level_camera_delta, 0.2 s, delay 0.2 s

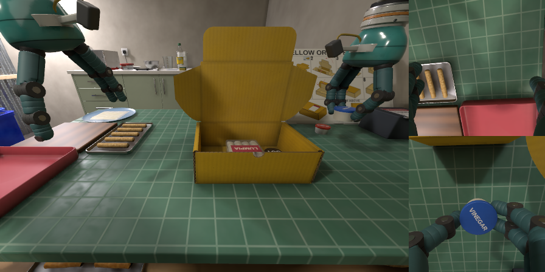R 307 96 325, 0 100 1, -2 -1 100, 30, tips 0 -24 145, 12 24 147, -12 23 146. L -198 72 259, 13 99 9, -18 11 -98, 126, tips 0 75 145, 12 -74 147, -12 -74 146. Base. Head 0 26. Camera 221, 0 43 90, 100 0 0

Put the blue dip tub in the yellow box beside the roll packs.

R381501492500501500485t500513496i500488497m500491498 L500500500t500501501i500500500m500500500 B500500500 E501500
